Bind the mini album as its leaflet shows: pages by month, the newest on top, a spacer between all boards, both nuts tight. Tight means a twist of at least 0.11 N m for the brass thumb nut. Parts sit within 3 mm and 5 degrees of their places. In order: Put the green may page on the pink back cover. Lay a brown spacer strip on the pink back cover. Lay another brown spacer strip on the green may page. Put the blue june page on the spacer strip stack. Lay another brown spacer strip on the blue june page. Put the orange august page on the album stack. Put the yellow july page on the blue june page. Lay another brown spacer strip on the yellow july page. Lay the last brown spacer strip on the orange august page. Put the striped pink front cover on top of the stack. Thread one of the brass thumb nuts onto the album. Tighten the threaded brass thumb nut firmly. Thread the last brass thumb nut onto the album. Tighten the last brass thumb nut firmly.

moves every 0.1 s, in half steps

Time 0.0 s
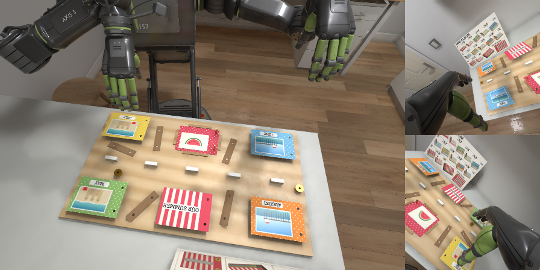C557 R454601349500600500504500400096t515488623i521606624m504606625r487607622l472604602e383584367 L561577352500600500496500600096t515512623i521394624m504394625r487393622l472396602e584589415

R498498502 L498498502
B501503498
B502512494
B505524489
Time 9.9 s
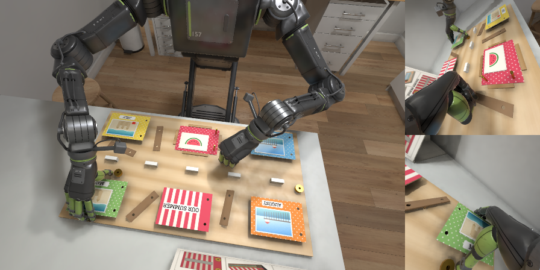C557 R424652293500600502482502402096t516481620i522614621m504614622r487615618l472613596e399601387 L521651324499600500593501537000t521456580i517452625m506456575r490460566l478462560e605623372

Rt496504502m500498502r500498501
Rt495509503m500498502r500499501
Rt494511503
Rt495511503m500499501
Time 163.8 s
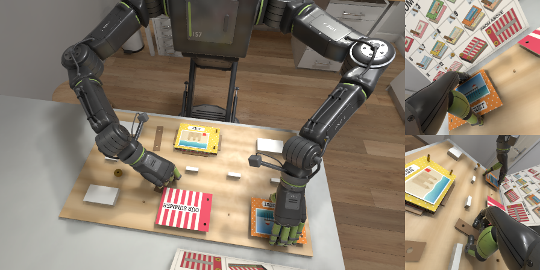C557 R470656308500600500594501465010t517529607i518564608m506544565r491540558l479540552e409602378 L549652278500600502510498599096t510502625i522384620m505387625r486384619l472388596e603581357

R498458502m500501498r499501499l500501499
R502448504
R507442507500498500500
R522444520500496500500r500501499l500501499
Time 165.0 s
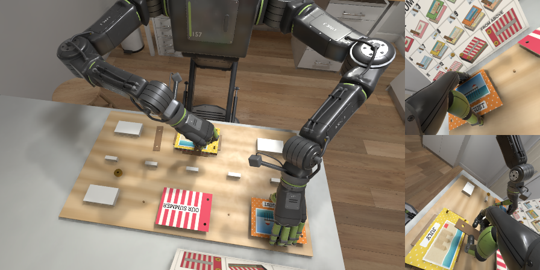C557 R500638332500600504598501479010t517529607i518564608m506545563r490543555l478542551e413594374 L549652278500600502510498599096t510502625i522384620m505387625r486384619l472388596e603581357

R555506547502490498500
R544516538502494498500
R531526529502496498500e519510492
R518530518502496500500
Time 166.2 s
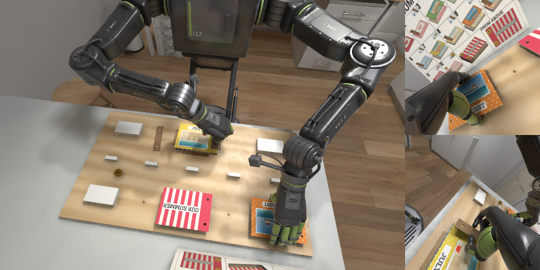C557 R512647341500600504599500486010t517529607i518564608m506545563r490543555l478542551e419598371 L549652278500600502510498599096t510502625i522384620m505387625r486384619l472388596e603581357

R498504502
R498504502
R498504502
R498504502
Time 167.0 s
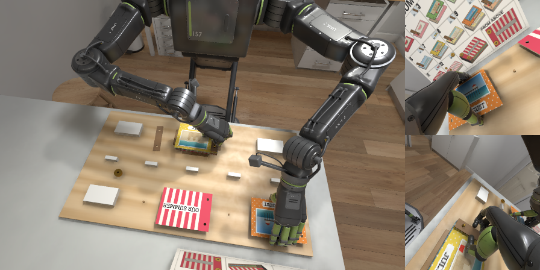C557 R512652342500600504599500486010t517529607i518564608m506545563r490543555l478542551e419601372 L549652278500600502510498599096t510502625i522384620m505387625r486384619l472388596e603581357

hold
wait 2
Rt500503499i501496499
R498494500t500499500i500499500
Rt500498500i500502500
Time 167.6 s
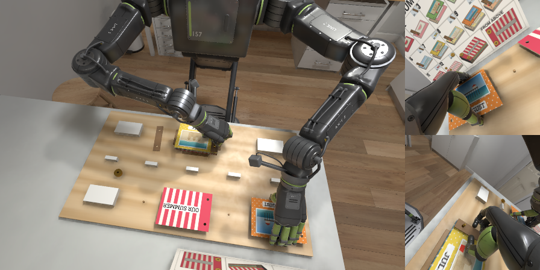C557 R512652341500600504599500486010t517529607i518563608m506545563r490543555l478542551e419601372 L549652278500600502510498599096t510502625i522384620m505387625r486384619l472388596e603581357

R500494502t499495500i499505500
R500492502t499493500i499509500m500499503r500499502l500499501
R498488502m500499507r500496503l501497503 L498496502
R498480502m500498507r500499505l500499504 L498486502
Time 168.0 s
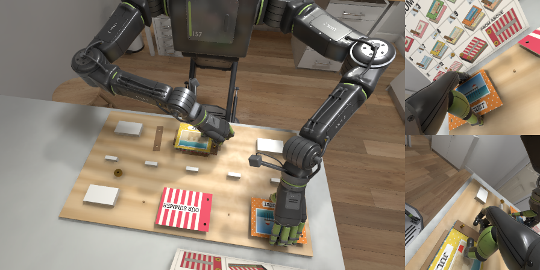C557 R512650341500600504599500486021t517522607i517571608m506544566r490542557l478541552e419600372 L549652278500600502510498599096t510502625i522384620m505387625r486384619l472388596e603581357

R498472502i500501500m500500506r500499504l500499503 L498474502
R498460502m500500505r500500507l500500506 L498462502
R492450503t500501500r500499505 L495454507
R468452503500506500500r500500504 L484450518e502472504
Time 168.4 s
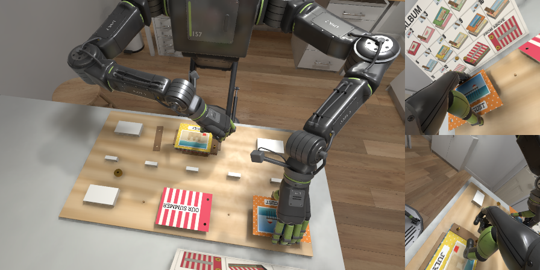C557 R511642341501600504599500486022t516521607i517572608m506543573r490540564l478539558e418596371 L549645279500600501510499599096t510502625i522384620m505387625r486384619l472388596e604578357

R440460504498510500500 L473450531
R416476505498512500500e434480539 L457464551
R404490506500514500500 L443480566
R402496506500516500500 L435492575502502500500
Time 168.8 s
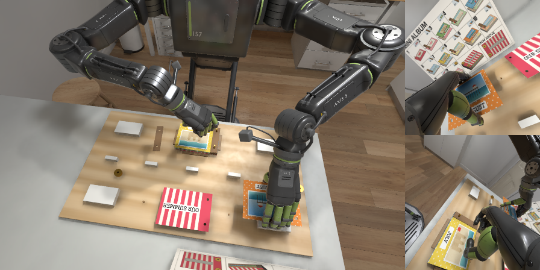C557 R495637342501600502597500476021t517522607i517572608m506543574r490541566l478540559e404592380 L540637289500600501510499599096t510502625i522384620m505387625r486384619l472388596e604573358

R402498506498514500500 L432496581
R402498504498514502500 L430498584e477488488
R404498504500514502500 L428496584e470488485
R408500506500514500500 L429498586e462488482
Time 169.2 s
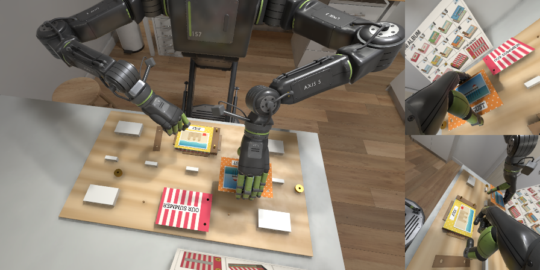C557 R473637343500600501594500466021t517522607i517572608m506543574r490541566l478540559e390592394 L525637307500600501511499599096t510502625i522384620m505387625r486384619l472388596e600571356

R416500505498514500500 L430498586
R426498504498512502500 L432498583
R434498503500510502500 L430498584
R444498504500508502500 L432498581
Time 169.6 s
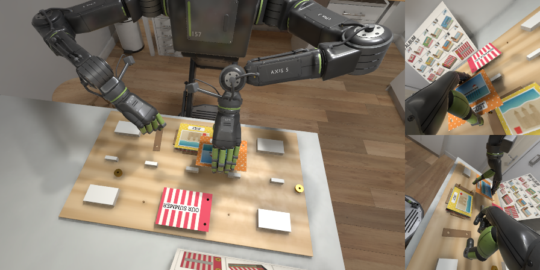C557 R455637344500600500590500457021t517522607i517572608m506543574r490541566l478540559e383591407 L509637326500600501511499599096t510502625i522384620m505387625r486384619l472388596e588570351

R454498503500506500500e485490532 L438500577e428494481
R464498502500506500500 L445502570502502500500
R474498503 L454506559
R486498503500502502500 L463516548
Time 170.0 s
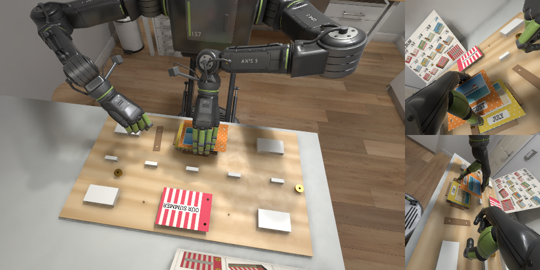C557 R447637344500600500588500453021t517522607i517572608m506543574r490541566l478540559e380589413 L497638341500600501512499599096t510502625i522384620m505387625r486384619l472388596e573569348

L474524537
L486528522
L497528508
L500516504
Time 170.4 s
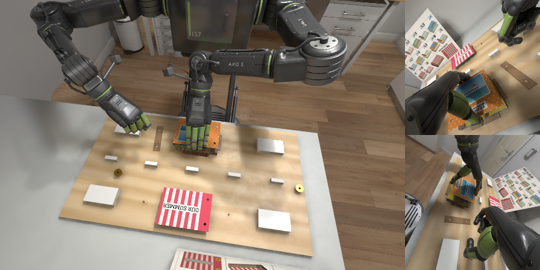C557 R446637344500600500588500453021t517522607i517572608m506543574r490541566l478540559e380589413 L493644346500600502512498599096t510502625i522384620m505387625r486384619l472388596e567574347

hold
hold
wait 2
R504498500 L504498500
R506498499
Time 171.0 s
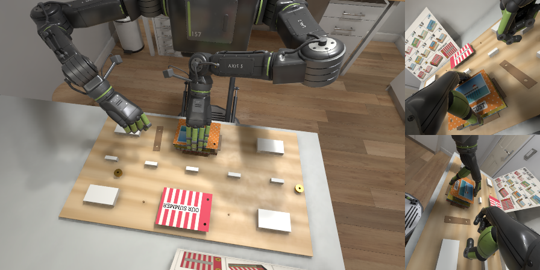C557 R446637344500600500588500453021t517522607i517572608m506543574r490541566l478540559e380589413 L493645346500600502512498599096t510502625i522384620m505387625r486384619l472388596e567574347

hold
hold
hold
L502500504498498502500
L505504506497498506500
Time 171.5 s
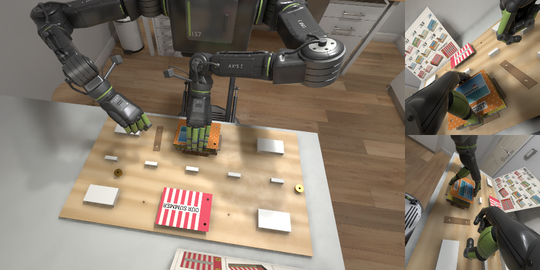C557 R446637344500600500588500453021t517522607i517572608m506543574r490541566l478540559e380589413 L493645346499600501511499599096t510502625i522384620m505387625r486384619l472388596e567575347

L505506506e504502500
R502498502 L502504502e498498500
hold
L502500502
L502498502
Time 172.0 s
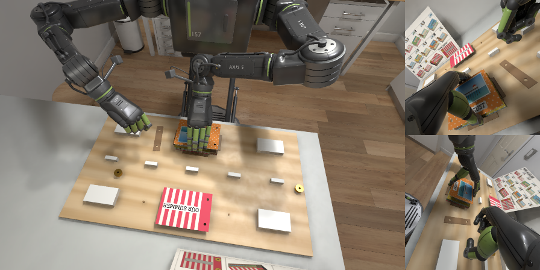C557 R446637344500600500588500453021t517522607i517572608m506543574r490541566l478540559e380590413 L493646347497600500511500599096t510502625i522384620m505387625r486384619l472388596e567575347

hold
hold
L502500500500498502500
L500502500502498502500
L500504500
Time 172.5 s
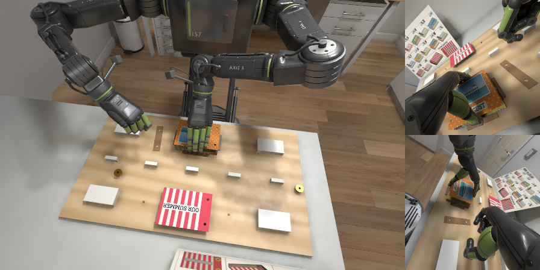C557 R446637344500600500588500453021t517522607i517572608m506543574r490541566l478540559e380590413 L493647346497600501510499599096t510502625i522384620m505387625r486384619l472388596e567576347

L502504502
L502506502
L502506502
L502512502
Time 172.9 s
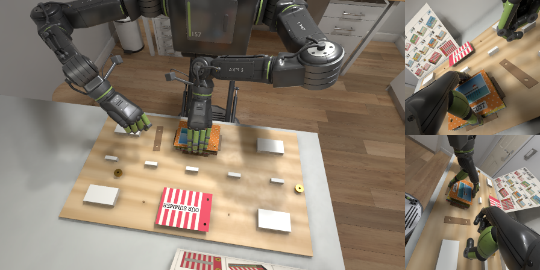C557 R446637344500600500588500453021t517522607i517572608m506543574r490541566l478540559e380590413 L493648346497600501510499599096t510502625i522384620m505387625r486384619l472388596e567577346

L502516502
L502510502t499491501i500502501m499502500
L502504502t498490501i501502501r501502501
Lt496490501
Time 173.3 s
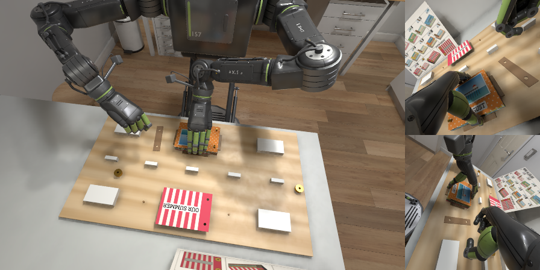C557 R446637344500600500588500453021t517522607i517572608m506543574r490541566l478540559e380590413 L493650346497600501510499599096t509502625i522384620m504386624r486384619l472388596e567578346

Lr502502501
Lt498493501m500503501r501502500
Lt500498500i500501500m500501500r500501500
L502496500t501501499i500499499m500499499r499499499l500499499
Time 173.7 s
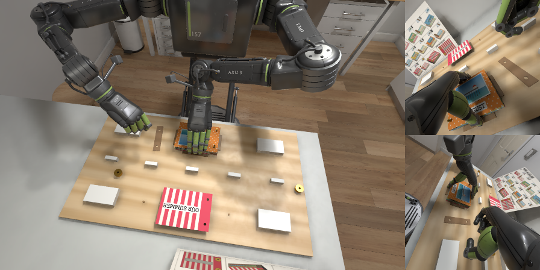C557 R446637344500600500588500453021t517522607i517572608m506543574r490541566l478540559e380590413 L493651346497600501510499599096t507502625i522385620m504386624r487384618l472388596e567578346

L502494500t501503499i500496498m500496498r499496498l500497497
L502494500t500505498i500494496m500495497r500495497l500495495
L502492500t501514495i499495496m500494495r500494495
L502488498t502515495i499499498m500498496r501498497l499497497
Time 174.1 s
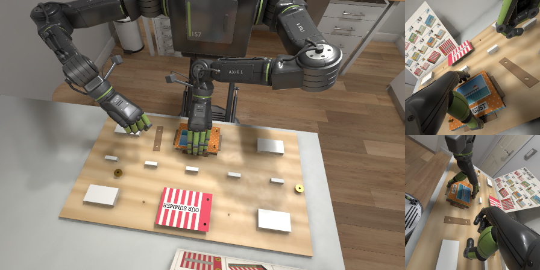C557 R447637344500600500588500453021t517522607i517572608m506543574r490541566l478540559e380590413 L493650346497600501510499599096t508509622i522380617m504381620r487379615l473386595e567578346

L500478498t503513495i499502500m500500498r500501499l499499499
L500470498t505508497m500502500
L502456496t504505498e504468504
L501448488r500501500
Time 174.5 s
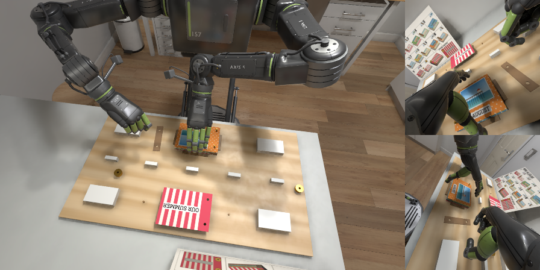C557 R446637344500600500588500453021t517522607i517572608m506543574r490541566l478540559e380589413 L493643345497600501510499599096t513522617i521381616m504381618r487380614l472387596e568573347

L495456456t502502499
R504498502498498500500 L494470424500500498500t501501499i500501500
R516498502498488500500 L492484404e504494502
R529498505500476500500 L489494397e494504499
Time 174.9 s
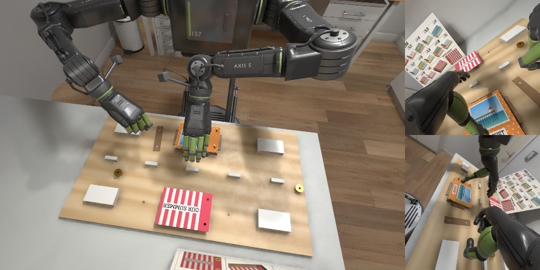C557 R448637344500600499590500456021t517522607i517572608m506543574r490541566l478540559e381590412 L491637330498600502510498599096t515524616i521382617m504381618r487381614l472387596e570570347

R539500506500466500500 L491498392e486508497
R547502507500460500500 L491498392498500498500
R545516507500458500500 L491500396
R541528508500460500500 L490498401
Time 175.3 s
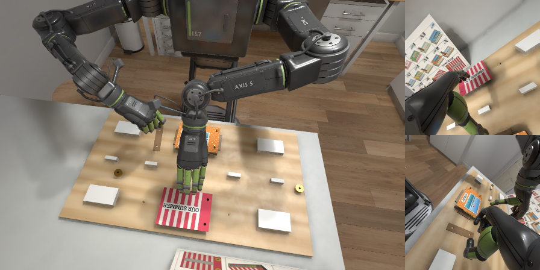C557 R457639345500600500599500484021t517522607i517572608m506543574r490541566l478540559e385592403 L488637306499600502510498599096t515524616i521383616m504381618r487381614l472387596e566572347

R527536505500474500500 L493502412498500500500
R515538505500488500500 L494506424e460516498
R506532503500496498500 L494512438498500498500
R502524504 L495518452
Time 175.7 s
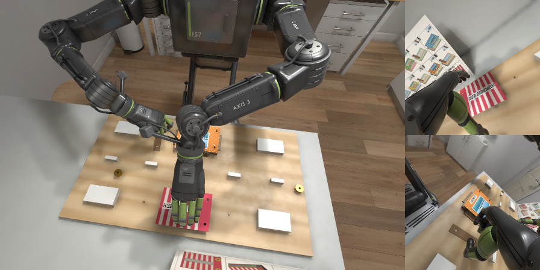C557 R461647346501600500600499497021t517522607i517572608m506543574r490541566l478540559e388597400 L486638289500600502510498599096t515524616i521382616m504381618r487381614l472387596e558576347

R502512502 L497526472
L501528488
L502518498
L502504502
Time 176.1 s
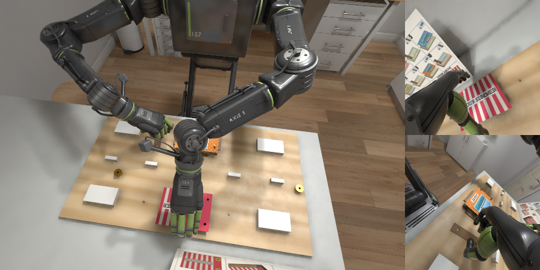C557 R461649346501600500600499497021t517522607i517572608m506543574r490541566l478540559e388598400 L485643284500600502510498599096t515524616i521382616m504381618r487381614l472387596e555581347

hold
hold
R500512500500498502500 L500504504500502500500t500499501i500503503m500503502r500503502l500501500
R500528500 L499512508t500497502i500499500m500501501
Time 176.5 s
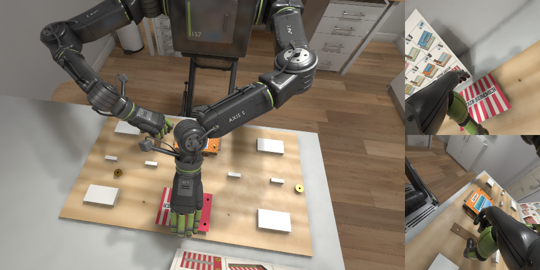C557 R460650346500600500600500497021t517522607i517572608m506543574r490541566l478540559e388598400 L485644285501600502511498599096t515524616i521383617m504382619r487381614l472387596e555581347

R502530502 L499518506t500494503i500501501m500503501
R502524502e502502498 L500520504t500498501i500501501m500501500
R502520502e502502498 L502520504t500498500i500504502m500502500l499497498
R502514502 L502518502t500503499i500502501m500501501
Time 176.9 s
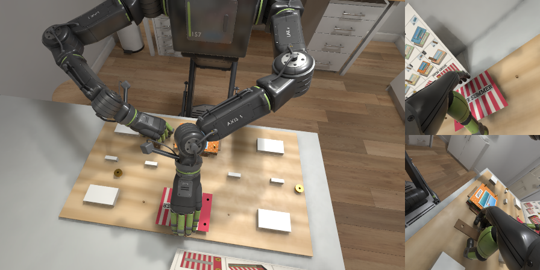C557 R460656345500600500600500498021t517522607i517572608m506543574r490541566l478540559e389599399 L485649285501600502511498599096t515520618i521385619m504384620r487384616l473390598e554583347

L502514502t500501499
L502512502t500501500
hold
L502500502
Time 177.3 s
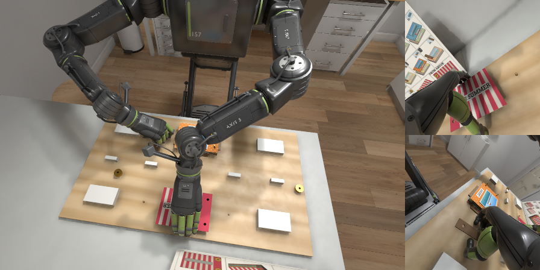C557 R460657346500600500600500498021t517522607i517572608m506543574r490541566l478540559e389600399 L485652285500600502511498599096t515521618i521386619m504385621r487384616l472387596e554585347

hold
hold
Lt502497502i501502502m500502502r500502502
Lt501491504i501502501
Lt498495503
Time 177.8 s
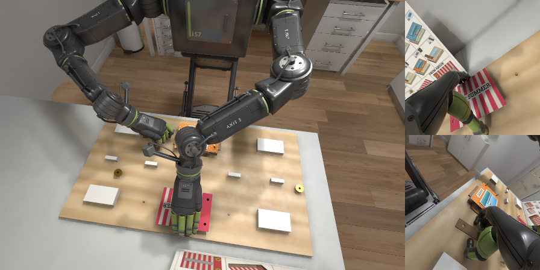C557 R460657346500600500600500498021t517522607i517572608m506543574r490541566l478540559e389600399 L485652285500600502511498599096t516516621i522387620m504387622r487385618l472387596e554585347

Lt496494502i500502501m500502501r500502502
Lt494489503i500502501m500502502
Lt494489503
Lt496489502i500502501m500502501r500499500
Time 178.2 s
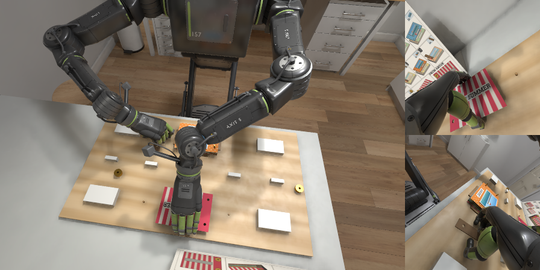C557 R460657346500600500600500498021t517522607i517572608m506543574r490541566l478540559e389600399 L485652285500600502511498599096t509507624i522388621m504389624r487387619l472387596e554585347

Lt498490502i499502501m500500501
Lt498489502i499502501
Lt498490502i499502501r499500500
Ri499499500 Lt498490501r499501501
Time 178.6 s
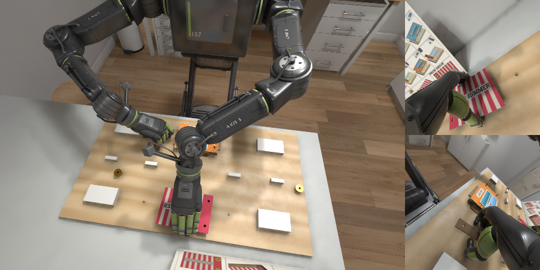C557 R460657346500600500600500498021t517522607i517572608m506543574r490541566l478540559e389600399 L485652285500600502511498599096t506503624i522386620m504388625r487385619l472387596e554585347

Li500502501r499503501
Rt501505500i501495500 L502498502t500492501m500502500r499504502
L502488502
Ri501495500 L502476502
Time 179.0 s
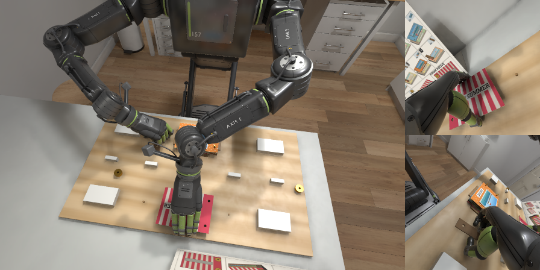C557 R460657346500600500600500498015t517526607i517568608m506543574r490541566l478540559e389600399 L485650285501600502511498599096t506502624i522386620m504388624r486385619l472387596e554585347

Ri500495500 L502464502
Ri500495500e502500498 L504454502e506472499
Rt500502499i500495500 L515448507500502500500e520466500
Rt500503500i501495500 L530448513500506500500e542468500
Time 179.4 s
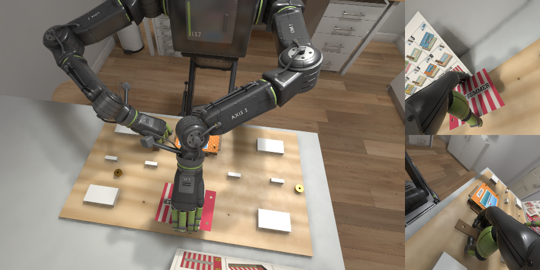C557 R460657346500600500600500498011t517528607i518563608m506543574r490541566l478540559e389600399 L487641286501600502512498599096t506502624i522386620m504388624r486385619l472387596e557579346

Ri500499500 L553460523500510502500e568474499
Rt500502499i500498499 L572474531500512502500e591478505
R502500502t500504497i501496497m500500498r500500498l501500498 L584486535500514500500e600484512
Rt500505497i501493497m500500497r500500497 L591492539500516500500e605490519
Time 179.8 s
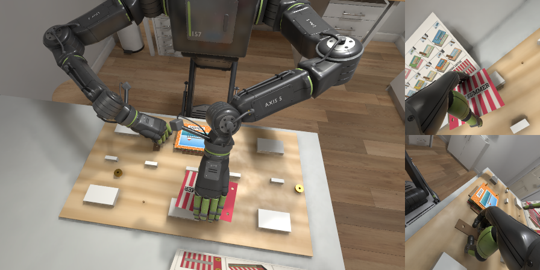C557 R460657346500600500600500498010t518529607i518563608m506543573r490541565l479540558e389600399 L503636292500600501522499598096t506502624i522386620m504388624r486385619l472387596e576574348

Ri501493497m500500497l501500497 L593494541500516500500e603490527
Rm500500497r500500497 L597494542500516500500
Rm500500497r500500497l500500498 L597494540500518500500
Rm500500497l500500498 L597494540502518500500
